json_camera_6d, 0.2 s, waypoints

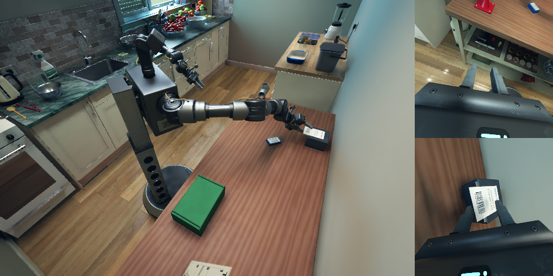R 604 -54 1168, 86 43 29, 47 -41 -78, 50. L -41 -401 1485, 72 63 27, -33 66 -67, 31. Base. Camera 883, -4 -72 -69
{"right": {"position": [0.604, -0.054, 1.168], "rotation": [0.212, -0.807, 0.551, 0.472, -0.409, -0.781], "gripper": 0.050}, "left": {"position": [-0.041, -0.401, 1.485], "rotation": [0.605, -0.401, -0.688, -0.330, 0.660, -0.675], "gripper": 0.031}, "base": [0.000, 0.000, 0.000]}

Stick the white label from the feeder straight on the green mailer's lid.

{"right": {"position": [0.604, -0.054, 1.167], "rotation": [0.204, -0.808, 0.552, 0.475, -0.412, -0.778], "gripper": 0.008}, "left": {"position": [-0.041, -0.401, 1.486], "rotation": [0.605, -0.401, -0.688, -0.330, 0.660, -0.675], "gripper": 0.031}, "base": [0.000, 0.000, -0.001]}
